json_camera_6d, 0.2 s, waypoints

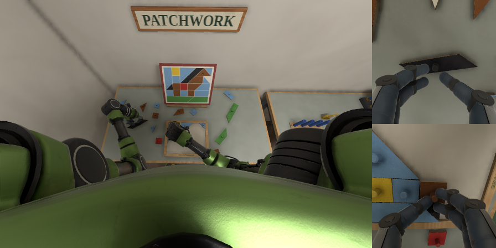R -65 85 854, 2 47 88, 17 87 -47, 2, tips 0 -11 145, 12 11 148, -12 5 145. L -360 -14 886, -12 39 91, 96 -20 21, 16, tips 0 17 145, 12 -16 146, -12 -15 146. Base. Head -2 69. Camera 1674, 0 -36 -93
{"right": {"position": [-0.065, 0.085, 0.854], "rotation": [0.985, -0.157, 0.065, 0.169, 0.868, -0.466], "gripper": 0.002, "thumb": [0.000, -0.011, 0.145], "index": [0.012, 0.011, 0.148], "middle": [-0.012, 0.005, 0.145]}, "left": {"position": [-0.360, -0.014, 0.886], "rotation": [-0.269, -0.897, 0.352, 0.956, -0.203, 0.214], "gripper": 0.016, "thumb": [0.000, 0.017, 0.145], "index": [0.012, -0.016, 0.146], "middle": [-0.012, -0.015, 0.146]}, "base": [0.000, 0.000, 0.000], "head": [-0.037, 1.199]}

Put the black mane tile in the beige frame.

{"right": {"position": [-0.063, 0.086, 0.854], "rotation": [0.985, -0.157, 0.065, 0.169, 0.868, -0.466], "gripper": 0.000, "thumb": [0.000, -0.007, 0.143], "index": [0.012, 0.004, 0.145], "middle": [-0.012, 0.005, 0.145]}, "left": {"position": [-0.359, -0.014, 0.885], "rotation": [-0.269, -0.897, 0.352, 0.956, -0.203, 0.214], "gripper": 0.016, "thumb": [0.000, 0.017, 0.145], "index": [0.012, -0.016, 0.146], "middle": [-0.012, -0.015, 0.146]}, "base": [0.000, 0.000, 0.000], "head": [-0.037, 1.199]}
